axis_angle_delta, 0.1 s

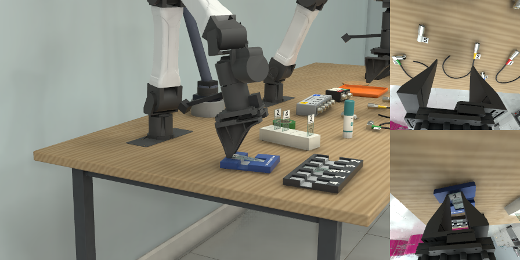R 333 -397 30, 24 9 -97, -27 96 3, 27. L 397 294 111, 0 0 -100, 1 100 0, 75. Camera 1033 -1504 393, -57 79 -24, 81 58 0

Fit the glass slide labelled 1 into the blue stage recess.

right position: -0.1 0.4 0.0; rotation: 0.98 0.22 0.01 1.0; gripper: 4.0
left position: 0.0 0.0 0.0
